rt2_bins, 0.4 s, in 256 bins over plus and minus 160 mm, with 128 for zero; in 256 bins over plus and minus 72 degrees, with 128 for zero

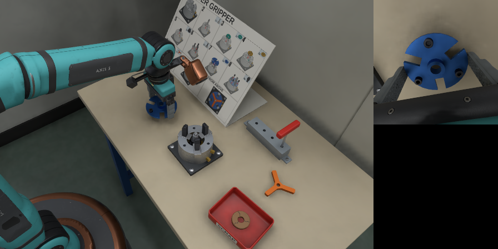R 560 164 44, 0 0 -100, -17 99 0, 103. Camera 324 -507 840, 27 55 -79, 90 -44 0

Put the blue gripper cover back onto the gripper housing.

0 134 93 181 124 133 128 39
